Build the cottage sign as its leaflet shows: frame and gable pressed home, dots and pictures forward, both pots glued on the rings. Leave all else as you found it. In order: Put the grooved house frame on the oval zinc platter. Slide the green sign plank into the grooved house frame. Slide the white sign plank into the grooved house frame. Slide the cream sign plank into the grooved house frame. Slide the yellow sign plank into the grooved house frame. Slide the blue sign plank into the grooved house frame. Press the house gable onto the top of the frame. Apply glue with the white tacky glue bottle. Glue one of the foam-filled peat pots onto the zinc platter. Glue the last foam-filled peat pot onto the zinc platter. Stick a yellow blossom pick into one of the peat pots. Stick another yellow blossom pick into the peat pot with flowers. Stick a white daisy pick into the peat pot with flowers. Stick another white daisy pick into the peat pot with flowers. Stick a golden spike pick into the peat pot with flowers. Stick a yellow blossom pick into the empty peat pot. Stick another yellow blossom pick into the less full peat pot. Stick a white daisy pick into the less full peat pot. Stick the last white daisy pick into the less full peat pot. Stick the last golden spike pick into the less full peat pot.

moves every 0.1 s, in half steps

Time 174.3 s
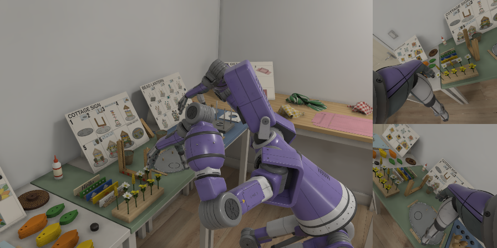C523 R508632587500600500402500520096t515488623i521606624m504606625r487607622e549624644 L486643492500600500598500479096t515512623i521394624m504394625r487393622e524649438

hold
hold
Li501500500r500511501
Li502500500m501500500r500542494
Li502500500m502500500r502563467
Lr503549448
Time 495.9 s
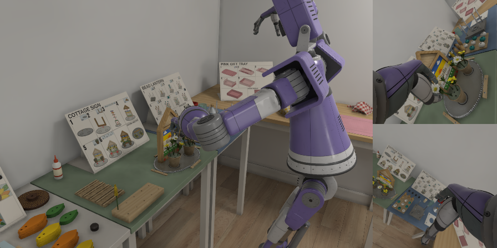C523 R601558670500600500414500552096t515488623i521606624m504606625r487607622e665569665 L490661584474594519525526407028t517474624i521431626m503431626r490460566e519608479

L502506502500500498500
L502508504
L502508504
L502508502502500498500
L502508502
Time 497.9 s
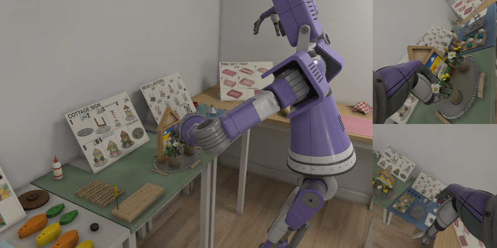C523 R601558670500600500414500552096t515488623i521606624m504606625r487607622e665569665 L490671587476595520526526407028t517474624i521431626m503431626r490460566e520613483

hold
hold
Lt498500500i500501500m501501500
Lt499500500
Lt501500500i500499500m500499500
Lt501500500
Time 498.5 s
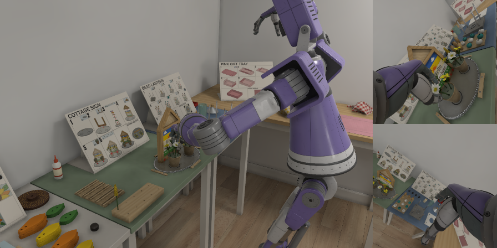C523 R601558670500600500414500552096t515488623i521606624m504606625r487607622e665569665 L490671587476595520526526407030t516476625i521431626m504430626r490460566e520613483

Lt501501500i500498500m499498500
L500498498t500502500i500497500m499498500
L501480494t500505500i500494500m500495500e493482493
L503462492t499506500i501495500m502495500
L503472492i502497499m503497499
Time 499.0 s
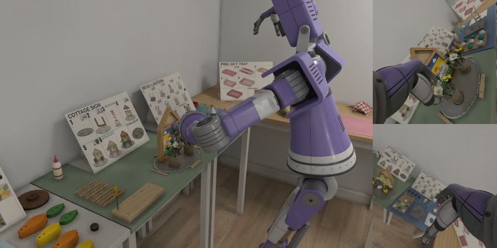C523 R601558670500600500414500552096t515488623i521606624m504606625r487607622e665569665 L490667586476595520526526407040t516480625i521425626m503425626r490460566e519610481

hold
L500498500
Lt499500500m501500500
L498498498t499495499i501502500m501502500
L484490478500494498500t499493499i501508500m501508500
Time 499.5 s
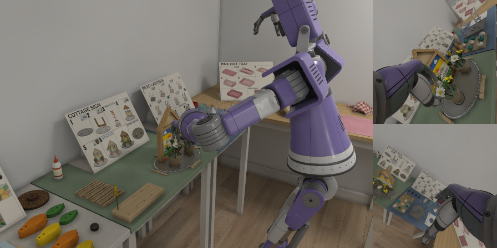C523 R601558670500600500414500552096t515488623i521606624m504606625r487607622e665569665 L490665585476595520526526407042t515481625i523424625m506425625r490460566e519609481

L467480453499488494500t500495500i500510500m500505500
L453482433499484490500t500497500i500504500m500505500
L443490417499480488500t500497500i500503500m500504500
L438496412499478488500t500497500
L438498412497478488500t500499500i500499500m499500500
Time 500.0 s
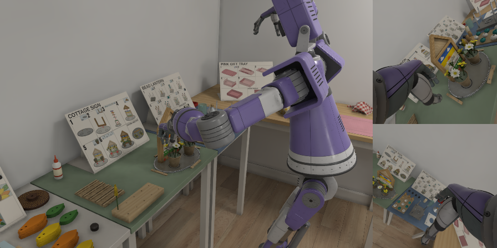C523 R601557670500600500414500552096t515488623i521606624m504606625r487607622e665569665 L478662566481597515543522412026t515475624i524433625m507434625r490460566e522601470

L438498412497478488500t501492498i499504499m500504499r500500499
L438498412497476490500t500499500i500501500m500501500
L438500408497476490500t500495499i500503500m500503499
L440500412497478490500t501487497i499506499m500506498r500500497
L439500414495478490500t500500501i499500500m500500501r500500501
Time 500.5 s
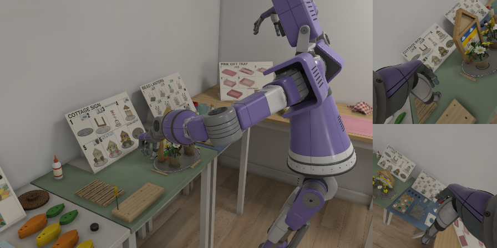C523 R601558670500600500414500552096t515488623i521606624m504606625r487607622e665569665 L461662542489599510562515423014t516467623i523437625m506438624r490460565e526595463

L437500412495476490500t499506502i500497501m500497502r500500501e501484494
L438500412495476490500i501496501m500495501
L438500412493478491500m500498500
L438504412493478493500t500501500
L443508415493478493500
